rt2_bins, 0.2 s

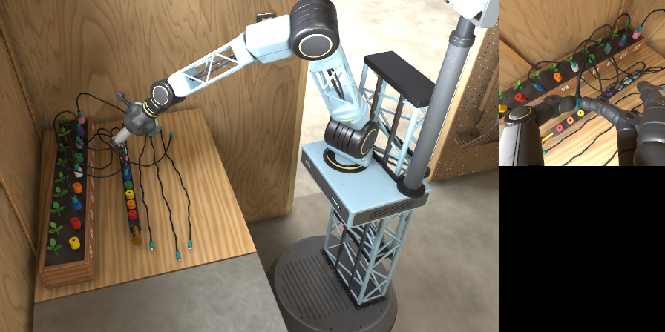R 781 -233 1145, 58 -35 -74, -63 -77 -13, 5, tips 0 -22 159, 30 103 172, 0 7 161, -30 104 172. Base. Camera 823 1014 2073, -28 -70 -66, -93 36 2

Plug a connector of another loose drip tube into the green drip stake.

0 141 115 122 114 119 130 255 128 129 128 128 127 128 128 127 127 128 127 128 128 128 128
